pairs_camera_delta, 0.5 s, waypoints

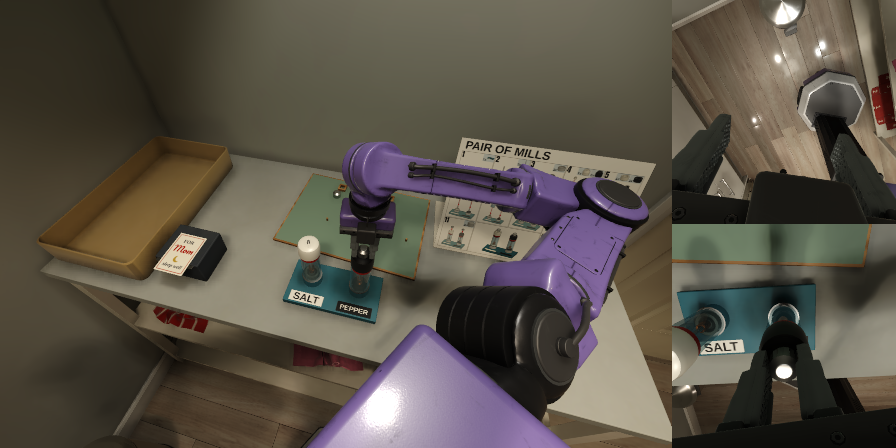R 57 52 604, 0 65 76, 99 9 -8, 25. L -531 256 74, 0 65 76, 73 -52 45, 94. Base. Head -43 50. Camera 681, 0 -65 -76

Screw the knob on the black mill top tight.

R: position x=+0 y=+0 z=+0 rotation rx=+0.0 ry=+45.6 rz=+53.4 grip=-10 | L: position x=+0 y=+0 z=+0 | base forward=+0 left=+0 turn_left=+0.0
